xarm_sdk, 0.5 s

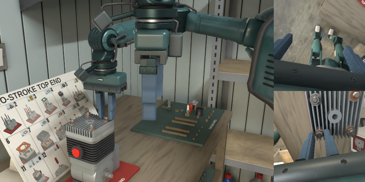R 517 -82 220, 0 -1 -100, 97 -24 0, 21. L 357 179 359, 0 0 -100, 0 -100 0, 110. Base. Camera 307 642 516, 16 -94 -29, -99 -17 0
right.set_servo_cartesian([516.9, -82.2, 219.8, -179.9, 0.6, 76.3])
right.set_gripper_position(163)
left.set_servo_cartesian([356.8, 178.6, 358.7, 180.0, 0.0, 0.1])
left.set_gripper_position(850)
base.move(0.0, 0.0, 0.0)

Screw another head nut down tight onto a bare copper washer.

right.set_servo_cartesian([517.3, -81.9, 220.3, -180.2, 0.3, 145.5])
left.set_servo_cartesian([356.8, 178.5, 358.9, 180.0, 0.0, 0.1])
base.move(-0.1, -0.1, 0.0)
